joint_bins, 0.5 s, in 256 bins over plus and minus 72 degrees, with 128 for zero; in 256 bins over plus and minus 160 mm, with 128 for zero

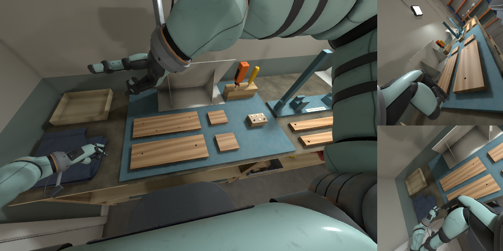R joints 105 54 -62 128 -102 60 -19, 322 88 440, -9 98 -18, 43 -13 -90, 60, tips 13 -11 103, 13 88 104, 5 36 62. L joints -16 73 -5 127 102 -35 -28, 338 278 114, 21 -25 -95, -60 73 -33, 0, tips 18 -37 68, 15 -39 104, 5 -37 62. Torso joints 300. Base. Head -10 52. Camera 101 -11 597, 55 -11 -83, -17 -98 1

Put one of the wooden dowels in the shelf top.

102 139 136 122 201 89 141 190 128 128 128 128 128 128 128 128 128 128 128 128 128 128 128 128 0 128 128 128 128 128 128 128 128 128 128 128 128 128 128 128
